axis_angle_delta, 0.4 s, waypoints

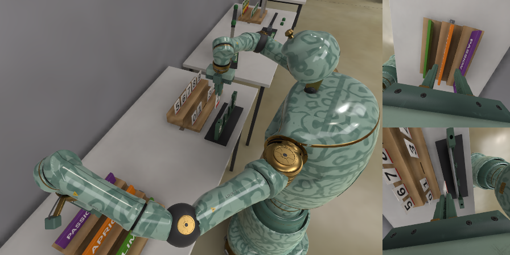R 437 -64 1043, 1 0 -100, -99 -15 -1, 3. L 476 603 1063, 1 -1 -100, 99 15 1, 40. Base. Camera 89 668 1695, 38 -56 -74, -83 -55 -1

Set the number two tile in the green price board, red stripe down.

right position: -4.9 3.0 -0.3; rotation: 0.81 0.57 -0.09 0.5; gripper: 0.0
left position: 0.0 0.0 0.0
base: 0.0 0.0 0.0
